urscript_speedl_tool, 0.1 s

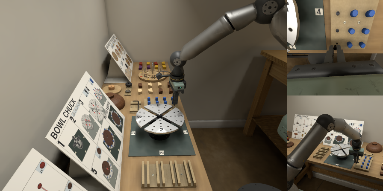R 151 491 791, 0 100 0, -10 0 100, 9. Base. Camera 556, -1 50 87, 100 2 0

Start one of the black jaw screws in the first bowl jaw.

speedl(in_tool([0.066, -0.095, -0.136, 0.04, 0.02, -1.96]), a=5)
rq_move(255)
set_base([0.000, 0.000, 0.00])
